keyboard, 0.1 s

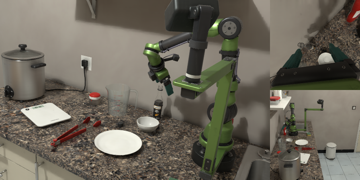R 166 406 1182, 37 81 45, 46 26 -85, 94. Camera 625, 3 35 94, 100 -8 0

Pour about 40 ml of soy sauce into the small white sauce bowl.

> a3 f7 i1 q3 l2
